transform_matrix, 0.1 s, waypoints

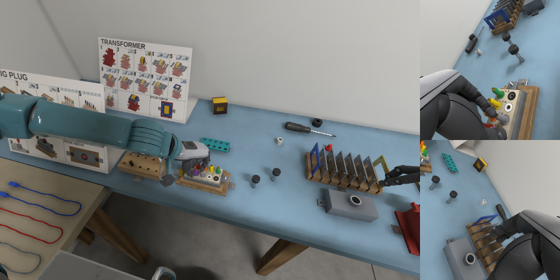R 384 -334 194, 0 -1 -100, 87 50 0, 96, tips 15 -12 123, 21 106 124, 4 106 125. L 416 140 88, 1 0 -100, -76 65 0, 9, tips 15 -30 124, 15 -65 126, 6 -43 73. Base. Head 15 48. Camera 120 21 577, 65 17 -74, 26 -97 0
right matrix: -0.500 0.866 0.005 0.384 0.866 0.500 -0.006 -0.334 -0.008 0.001 -1.000 0.194; gripper: 0.096; thumb: 0.015 -0.012 0.123; index: 0.021 0.106 0.124; middle: 0.004 0.106 0.125
left matrix: -0.649 -0.761 0.006 0.416 -0.761 0.649 0.001 0.140 -0.004 -0.004 -1.000 0.088; gripper: 0.009; thumb: 0.015 -0.030 0.124; index: 0.015 -0.065 0.126; middle: 0.006 -0.043 0.073
base: 0.000 0.000 0.000
head: 0.263 0.838

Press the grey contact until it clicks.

right matrix: -0.489 0.872 0.006 0.384 0.872 0.489 0.001 -0.334 -0.002 0.006 -1.000 0.193
left matrix: -0.650 -0.760 0.000 0.414 -0.760 0.650 0.006 0.141 -0.005 0.004 -1.000 0.077; index: 0.015 -0.064 0.126; middle: 0.006 -0.043 0.074
base: 0.000 -0.001 0.000
